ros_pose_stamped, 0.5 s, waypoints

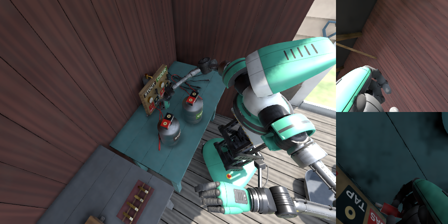R 529 -443 838, 78 -36 -52, -43 30 -85, 2, tips 18 34 106, 18 58 108, 7 43 64, -10 41 57, -21 40 52. L 498 335 1339, 78 -27 -57, -53 19 -82, 14, tips 17 -27 106, 17 -68 107, 7 -44 74, -10 -40 66, -22 -39 59. Base. Camera 552 411 1898, -6 -58 -81, -96 26 -11
right_pose: {position: {x: 0.5289, y: -0.4429, z: 0.8379}, orientation: {x: -0.436, y: 0.754, z: -0.402, w: 0.283}}
right_gripper: {position: 0.0017}
right_thumb: {thumb_x: 0.0180, thumb_y: 0.0339, thumb_z: 0.1056}
right_index: {index_x: 0.0183, index_y: 0.0579, index_z: 0.1078}
right_middle: {middle_x: 0.0067, middle_y: 0.0433, middle_z: 0.0644}
right_ring: {ring_x: -0.0099, ring_y: 0.0409, ring_z: 0.0574}
right_little: {little_x: -0.0215, little_y: 0.0402, little_z: 0.0522}
left_pose: {position: {x: 0.4978, y: 0.3351, z: 1.3392}, orientation: {x: -0.511, y: 0.723, z: -0.377, w: 0.272}}
left_gripper: {position: 0.0141}
left_thumb: {thumb_x: 0.0170, thumb_y: -0.0267, thumb_z: 0.1060}
left_index: {index_x: 0.0172, index_y: -0.0678, index_z: 0.1073}
left_middle: {middle_x: 0.0065, middle_y: -0.0437, middle_z: 0.0738}
left_ring: {ring_x: -0.0102, ring_y: -0.0405, ring_z: 0.0660}
left_little: {little_x: -0.0217, little_y: -0.0390, little_z: 0.0595}
base: {forward: 0.0000, left: 0.0000, turn_left: 0.000}

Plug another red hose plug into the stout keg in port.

right_pose: {position: {x: 0.5092, y: -0.3554, z: 0.9496}, orientation: {x: -0.392, y: 0.758, z: -0.296, w: 0.429}}
right_gripper: {position: 0.0000}
right_thumb: {thumb_x: 0.0209, thumb_y: 0.0559, thumb_z: 0.0916}
right_index: {index_x: 0.0243, index_y: 0.0340, index_z: 0.0898}
right_middle: {middle_x: 0.0066, middle_y: 0.0450, middle_z: 0.0624}
right_ring: {ring_x: -0.0099, ring_y: 0.0434, ring_z: 0.0556}
right_little: {little_x: -0.0217, little_y: 0.0419, little_z: 0.0504}
left_pose: {position: {x: 0.4973, y: 0.3356, z: 1.3393}, orientation: {x: -0.511, y: 0.723, z: -0.378, w: 0.272}}
left_gripper: {position: 0.0140}
left_thumb: {thumb_x: 0.0170, thumb_y: -0.0261, thumb_z: 0.1060}
left_index: {index_x: 0.0168, index_y: -0.0678, index_z: 0.1072}
left_middle: {middle_x: 0.0065, middle_y: -0.0439, middle_z: 0.0737}
left_ring: {ring_x: -0.0103, ring_y: -0.0407, ring_z: 0.0660}
left_little: {little_x: -0.0209, little_y: -0.0390, little_z: 0.0588}
